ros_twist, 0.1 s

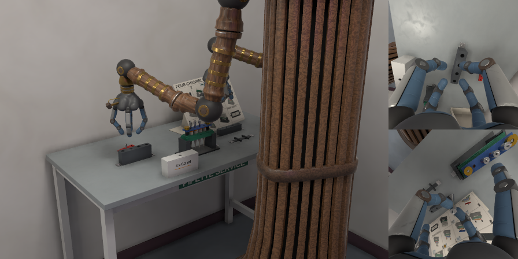R 508 188 216, 1 -1 -100, 84 55 0, 10, tips 0 -14 162, 119 0 176, 0 15 162, -119 0 176. L 355 631 167, 0 0 -100, 15 99 0, 50, tips 0 35 179, 35 0 179, 0 -35 179, -35 0 178. Base. Camera -1631 800 909, 91 -21 -35, -23 -97 -1

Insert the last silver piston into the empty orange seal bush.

right_twist: {linear: {x: -0.150, y: 0.169, z: 0.071}, angular: {x: -0.03, y: 0.00, z: 0.23}}
right_gripper: {position: 0.000}
right_thumb: {thumb_x: 0.000, thumb_y: 0.000, thumb_z: 0.000}
right_index: {index_x: 0.000, index_y: 0.000, index_z: 0.000}
right_middle: {middle_x: 0.000, middle_y: 0.000, middle_z: 0.000}
right_ring: {ring_x: 0.000, ring_y: 0.000, ring_z: 0.000}
left_twist: {linear: {x: 0.000, y: 0.000, z: 0.000}, angular: {x: 0.00, y: 0.00, z: 0.00}}
left_gripper: {position: 0.051}
left_thumb: {thumb_x: 0.000, thumb_y: 0.000, thumb_z: 0.000}
left_index: {index_x: 0.000, index_y: 0.000, index_z: 0.000}
left_middle: {middle_x: 0.000, middle_y: 0.000, middle_z: 0.000}
left_ring: {ring_x: 0.000, ring_y: 0.000, ring_z: 0.000}
cmd_vel: {linear: {x: 0.000, y: 0.000}, angular: {z: 0.00}}
